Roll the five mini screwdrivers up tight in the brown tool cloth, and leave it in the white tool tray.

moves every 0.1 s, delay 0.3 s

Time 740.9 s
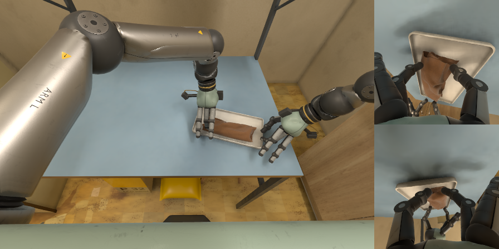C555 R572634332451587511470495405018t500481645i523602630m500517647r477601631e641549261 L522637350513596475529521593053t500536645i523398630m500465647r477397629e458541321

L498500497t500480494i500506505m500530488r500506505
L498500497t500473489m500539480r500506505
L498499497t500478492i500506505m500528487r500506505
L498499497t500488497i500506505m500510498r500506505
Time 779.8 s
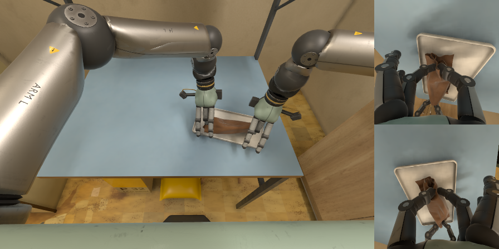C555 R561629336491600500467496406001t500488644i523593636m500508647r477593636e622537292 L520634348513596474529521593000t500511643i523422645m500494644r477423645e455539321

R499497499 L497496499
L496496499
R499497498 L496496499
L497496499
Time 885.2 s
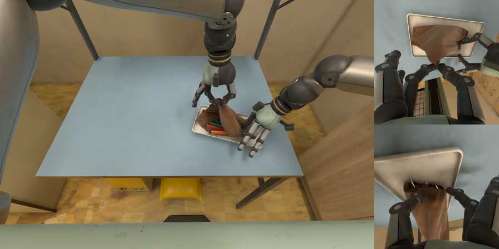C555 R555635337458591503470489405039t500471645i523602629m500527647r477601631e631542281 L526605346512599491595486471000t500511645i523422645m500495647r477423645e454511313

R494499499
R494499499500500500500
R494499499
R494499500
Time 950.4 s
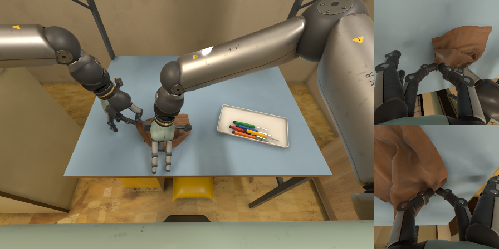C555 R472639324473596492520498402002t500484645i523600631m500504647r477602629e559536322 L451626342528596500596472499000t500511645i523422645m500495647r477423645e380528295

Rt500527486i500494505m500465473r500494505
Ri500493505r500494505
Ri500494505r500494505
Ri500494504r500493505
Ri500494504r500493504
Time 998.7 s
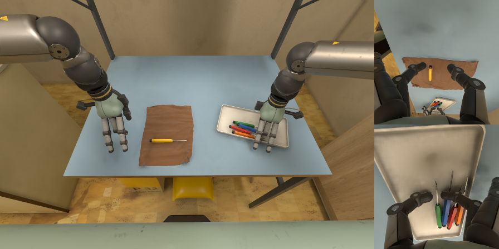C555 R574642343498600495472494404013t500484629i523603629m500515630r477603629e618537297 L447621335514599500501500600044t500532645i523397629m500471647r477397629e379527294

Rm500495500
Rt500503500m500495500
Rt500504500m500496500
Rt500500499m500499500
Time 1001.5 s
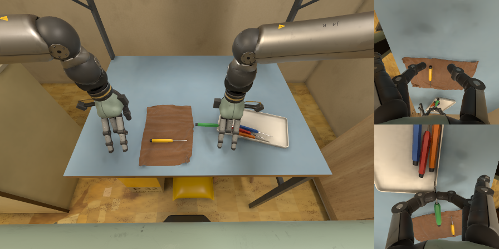C555 R533631338500600494490494401000t500491629i523587641m500505631r477582643e596530311 L447621335514599500501500600044t500532645i523397629m500471647r477397629e380527294

R452502492500495501500e457503510
R459505493e462505507
R469509495e470509505
R474512496
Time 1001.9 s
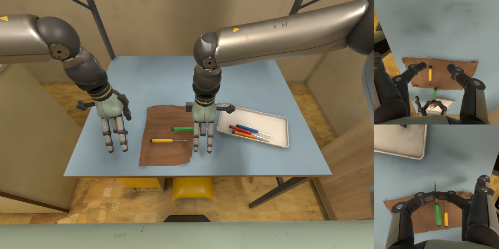C555 R511632335500600493498493400000t500491629i523587641m500505631r477582643e578531318 L447621335514599500501500600044t500532645i523397629m500471647r477397629e380527294

R477512496
R483511496
R491509497
R497505498
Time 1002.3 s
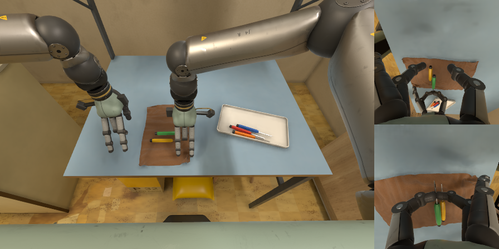C555 R496636334500600492499492400000t500491629i523587641m500505631r477582643e563534321 L447621335514599500501500600044t500532645i523397629m500471647r477397629e380527294

hold
hold
hold
hold
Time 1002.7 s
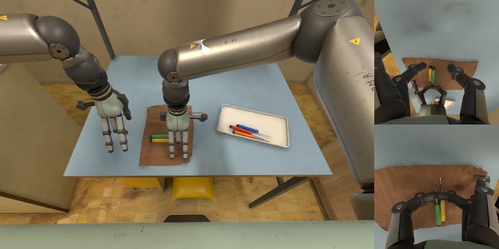C555 R492639333500600492499492400000t500491629i523587641m500505631r477582643e558537322 L447621335514599500501500600044t500532645i523397629m500471647r477397629e380527294

hold
hold
R502500499
hold
R502499499
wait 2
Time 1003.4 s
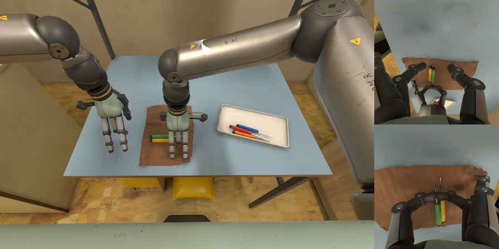C555 R493639333500600493499493400000t500491629i523587641m500505631r477582643e558537322 L447621335514599500501500600044t500532645i523397629m500471647r477397629e380527294

R500501499
R500503499
R501503499
R501503500
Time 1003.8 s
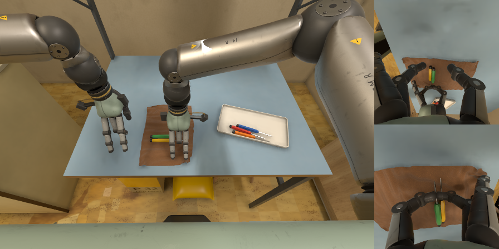C555 R493639333500600493499493400000t500491629i523587641m500505631r477582643e559537322 L447621335514599500501500600044t500532645i523397629m500471647r477397629e380527294

hold
hold
hold
Rt500502498i500503498m500496497r500502499
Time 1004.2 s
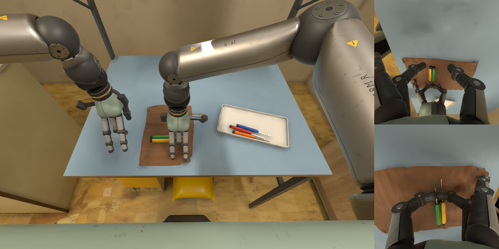C555 R493641333500600493500493400000t500491629i523587641m500505631r477582643e558538322 L447621335514599500501500600044t500532645i523397629m500471647r477397629e380527294

Rt500498499i500511492m500502499r500510494
Rt500494500i500509494m500508500r500513491
Rt500493501i500513490m500510501r500513491
Rt500494501m500508501r500513490
Rr500508494
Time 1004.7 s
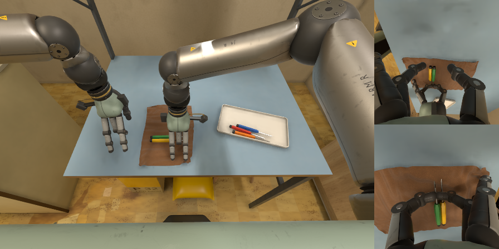C555 R493641333500600493500493400000t500490628i523592638m500506630r477587641e558538322 L447621335514599500501500600044t500532645i523397629m500471647r477397629e380527294

Rt500498500i500503497r500506495
R501499499
R501498499
hold
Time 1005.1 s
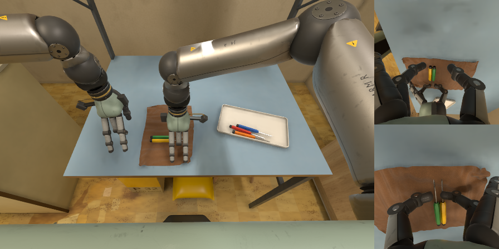C555 R493641333500600493500493400013t500484629i523601631m500515631r477600631e558538322 L447621335514599500501500600044t500532645i523397629m500471647r477397629e380527294

R501498500
R501498500
R501497500
hold
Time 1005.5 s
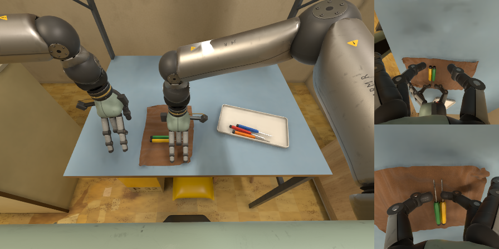C555 R493641333500600493500493400013t500484629i523602629m500515631r477602629e558538322 L447621335514599500501500600044t500532645i523397629m500471647r477397629e380527294

R501496500
R500494500
R501491500
R502488499
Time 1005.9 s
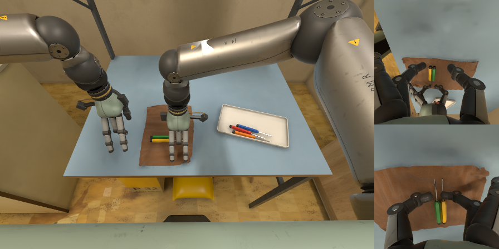C555 R493640334500600493500493400013t500484629i523602629m500515631r477602629e558538322 L447621335514599500501500600044t500532645i523397629m500471647r477397629e380527294

R506485499
R513484499500502500500
R523486500500504500500
R532488501500505500500
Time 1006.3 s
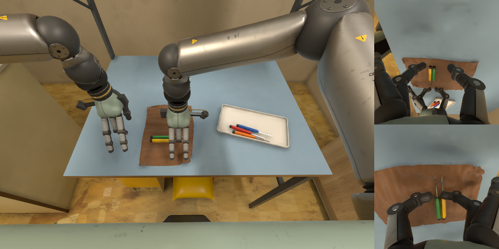C555 R493636334500600493499493400013t500484629i523602629m500515631r477602629e559536322 L447621335514599500501500600044t500532645i523397629m500471647r477397629e380527294

R541491502500505500500
R549495502500505500500e542493491
R553499502500506500500
R553500502499506500500
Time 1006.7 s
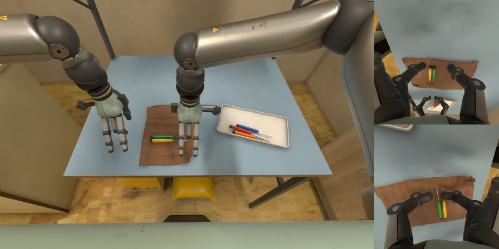C555 R504630334500600493494493400013t500484629i523602629m500515631r477602629e569532320 L447621335514599500501500600044t500532645i523397629m500471647r477397629e380527294

R553500502499506500500
R553500502500506500500
R553501502500506500500
R554501502500506500500e536500478
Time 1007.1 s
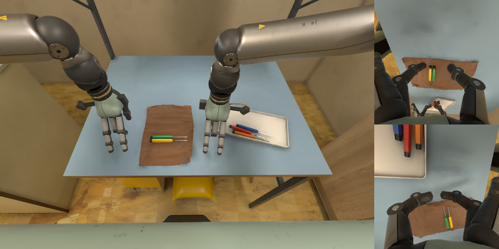C555 R526630336499600492485492401013t500484629i523602629m500515631r477602629e588530315 L447621335514599500501500600044t500532645i523397629m500471647r477397629e379527294

R552500502500505500500
R553500502499505499500
R548503501499505499500
R537508501500504500500
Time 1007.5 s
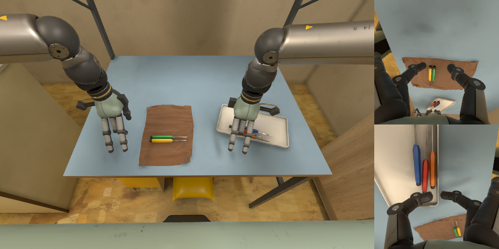C555 R549630337497600493476492403013t500484629i523602629m500515631r477602629e606531305 L447621335514599500501500600044t500532645i523397629m500471647r477397629e379527294

R529512501500503500500
R524514501500503499500
R518510501
R509505499
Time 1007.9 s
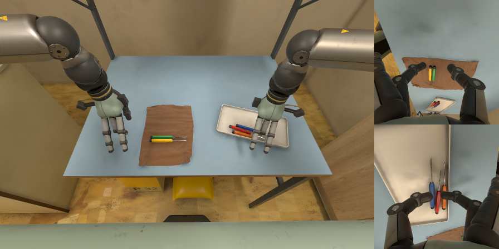C555 R568633338497600492470491405013t500484629i523602629m500515631r477602629e619533296 L447621335514599500501500600044t500532645i523397629m500471647r477397629e379527294

hold
R499499499
hold
hold
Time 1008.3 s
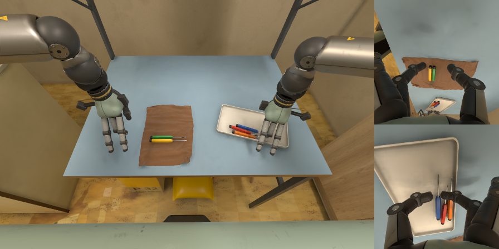C555 R575637338498600492468492406013t500484629i523602629m500515631r477602629e622536293 L447621335514599500501500600044t500532645i523397629m500471647r477397629e379527294

hold
R499499499
R498499499
hold
hold
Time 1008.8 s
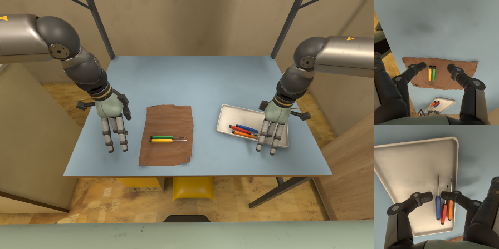C555 R574637338498600492468492406013t500484629i523602629m500515631r477602629e622536293 L447621335514599500501500600044t500532645i523397629m500471647r477397629e379527294

R500499499
R500499499500501501500
R501501498499502501500
R501504498499504501500
R500505498499504501500
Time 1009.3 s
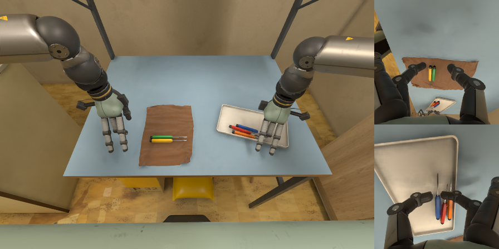C555 R574637338498600492468492406013t500484629i523602629m500515631r477602629e622536294 L447621335514599500501500600044t500532645i523397629m500471647r477397629e379527294

R500504498499502500500
R500504498
R500504499e496499504
R500504499
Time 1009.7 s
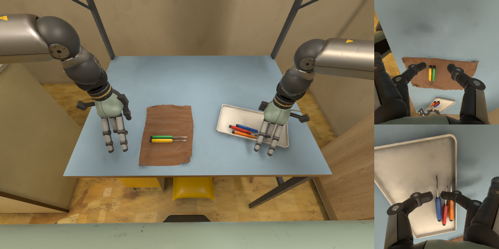C555 R574638338496599491464490407013t500484629i523602629m500515631r477602629e622537293 L447621335514599500501500600044t500532645i523397629m500471647r477397629e379527294

R500504499
R500505499
R500504499
R500503499
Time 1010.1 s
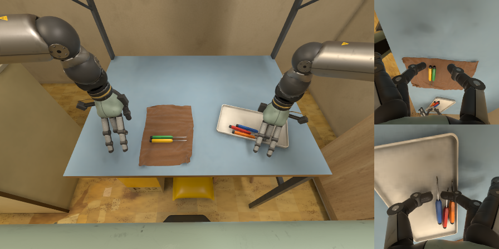C555 R574640338496599490463489408013t500484629i523602629m500515631r477602629e621537294 L447621335514599500501500600044t500532645i523397629m500471647r477397629e379527294

hold
R500499499
hold
Rt500499501
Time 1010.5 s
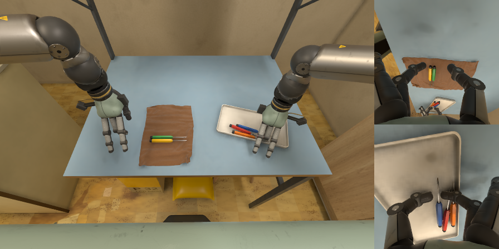C555 R574642338496599490463489408013t500484628i523602629m500515631r477602629e621538294 L447621335514599500501500600044t500532645i523397629m500471647r477397629e379527294

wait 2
R500499499
Rt500503500m500496500
Rt500505500m500495500
Rm500495500
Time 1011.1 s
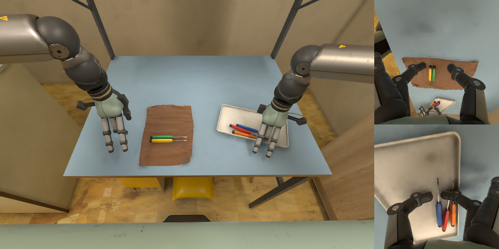C555 R574642338496599490463489408013t500484629i523602629m500515631r477602629e621538294 L447621335514599500501500600044t500532645i523397629m500471647r477397629e379527294

Rt500504500m500495500
Rt500504500m500495500
Rt500504500m500495500
Rt500504500m500496500
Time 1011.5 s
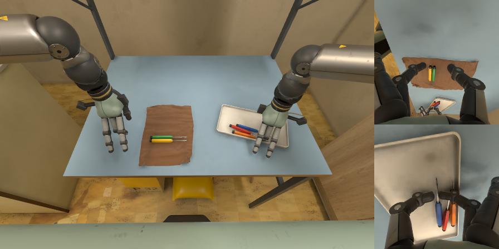C555 R574642338496599490463489408005t500487629i523602629m500510631r477602629e621538294 L447621335514599500501500600044t500532645i523397629m500471647r477397629e379527294

Rt500500499m500499499
Rt500501498i500498502m500496497r500498502
Rt500501498i500494505m500494496r500495504
Rt500503498r500494505
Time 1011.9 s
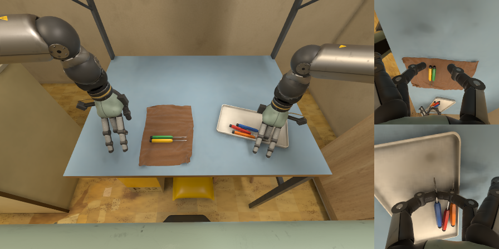C555 R574642338496599490463489408000t500491629i523602629m500507632r477602629e621538294 L447621335514599500501500600044t500532645i523397629m500471647r477397629e379527294

Ri500494505r500494505
Ri500494505r500494505
Ri500493505r500493505
Ri500493505r500493505
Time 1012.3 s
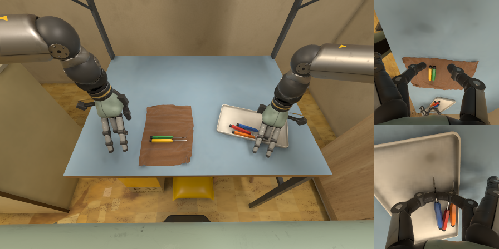C555 R574642338496599490463489408000t500490629i523597633m500505630r477598633e621538294 L447621335514599500501500600044t500532645i523397629m500471647r477397629e379527294

R499497499r500493504
R499494499i500496503r500493504
R499490499i500497502r500494504
R498487499i500498501r500495503
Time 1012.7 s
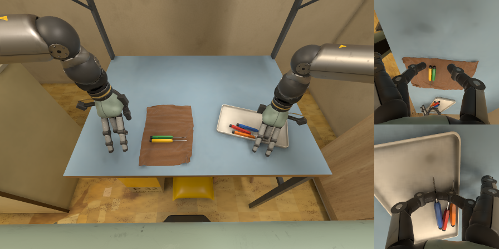C555 R574642338496599490463489408000t500490629i523590639m500505630r477591638e621538294 L447621335514599500501500600044t500532645i523397629m500471647r477397629e379527294

R494484499500498500500i500501499
R488482499500497500500i500500499
R478483499501495500500i500499501
R468485498501492500500i500497502
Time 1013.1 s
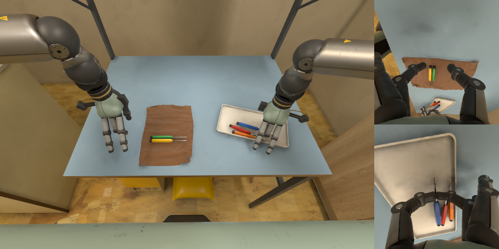C555 R574638338496599490464489407000t500490628i523587641m500505630r477584642e621537294 L447621335514599500501500600044t500532645i523397629m500471647r477397629e379527294

R459490499500491500500i500496502
R452494499500492500500i500500499e467493526
R449498499500493500500i500500499e464494526
R448499498500493500500i500498501
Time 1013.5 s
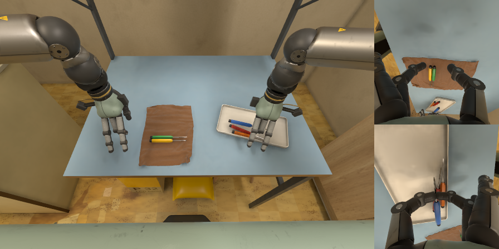C555 R563631338497600491473490404000t500490628i523586642m500505630r477583643e618533297 L447621335514599500501500600044t500532645i523397629m500471647r477397629e379527294

R447500498500493500500
R446500499501493500500
R447500499501494501500
R447500498501494501500e453501517
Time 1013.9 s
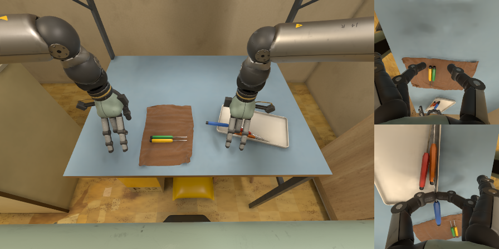C555 R540630337499600490484490402000t500490628i523584642m500505630r477583643e603531308 L447621335514599500501500600044t500532645i523397629m500471647r477397629e379527294

R448500498501493500500e452499514
R448501499501493500500e450502512
R454504499500495501500e456504508
R464507498e465509506
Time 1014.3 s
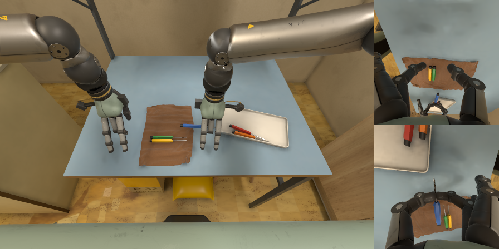C555 R520631337499600491492491401000t500490628i523582643m500505630r477583643e584532317 L447621335514599500501500600044t500532645i523397629m500471647r477397629e380527294

R471511499e470510504
R474512499e472511503
R479512499501500500500
R488510499
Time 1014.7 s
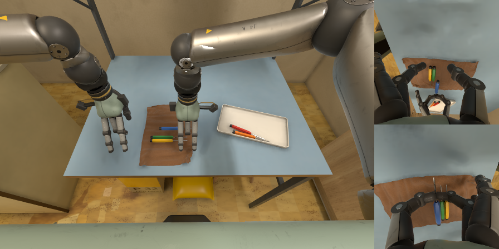C555 R499633337500600491499491400000t500490628i523582643m500505630r477583643e565533321 L447621335514599500501500600044t500532645i523397629m500471647r477397629e380527294

R496507499
R500503499
hold
R501499499
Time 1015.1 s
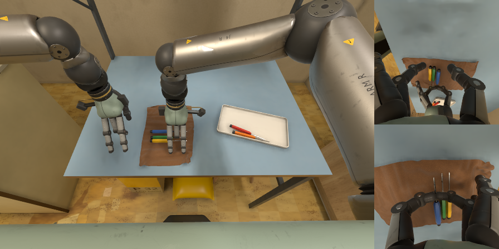C555 R491639337500600491499491400000t500490628i523582643m500505630r477583643e556537322 L447621335514599500501500600044t500532645i523397629m500471647r477397629e380527294

hold
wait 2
R502499499
R503499499
R502499499
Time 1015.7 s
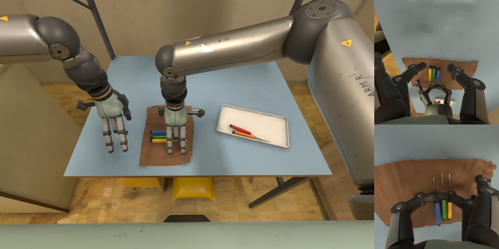C555 R490639337500600492499492400000t500490628i523582643m500505630r477583643e555538322 L447621335514599500501500600044t500532645i523397629m500471647r477397629e380527294

hold
hold
R501502498
R502504497
R502504497
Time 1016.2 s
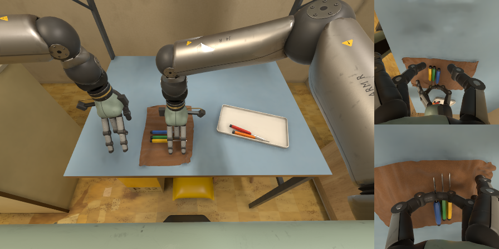C555 R491639337500600492499492400000t500490628i523582643m500505630r477583643e556538322 L447621335514599500501500600044t500532645i523397629m500471647r477397629e380527294

R502503499
R501501499
hold
hold
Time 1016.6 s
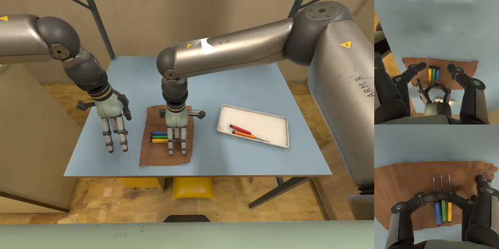C555 R491641337500600492499492400000t500490628i523582643m500505630r477583643e556539322 L447621335514599500501500600044t500532645i523397629m500471647r477397629e380527294

hold
Rt500502499i500502499m500497498r500502499
Rt500498499i500510494m500502499r500509494
Rt500494500i500515491m500508500r500513491
Rt500493501i500515490m500510501r500513491
Rt500494501i500512491r500511492
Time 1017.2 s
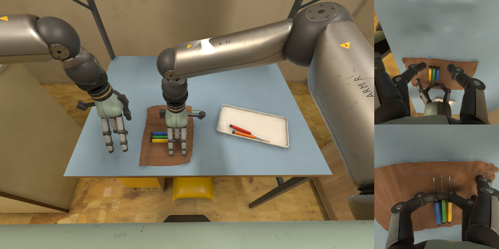C555 R491641337500600492499492400000t500490628i523583643m500505630r477583643e556539322 L447621335514599500501500600044t500532645i523397629m500471647r477397629e380527294

hold
Rr500505497
Ri500504496r500504497
R501499499i500503497
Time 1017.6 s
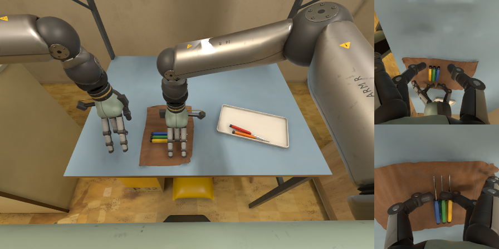C555 R491641337500600492499492400012t500485629i523598633m500514631r477598633e556539322 L447621335514599500501500600044t500532645i523397629m500471647r477397629e380527294

R501498499i500503497
R501497500i500504496
hold
R501498500
R501497500
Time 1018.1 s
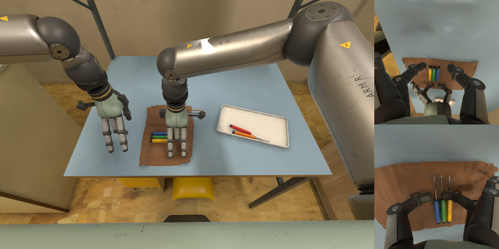C555 R491641337500600492499492400014t500483629i523600632m500515631r477602629e556539322 L447621335514599500501500600044t500532645i523397629m500471647r477397629e380527294

R501496500
R501494500
R501491500
R502488500
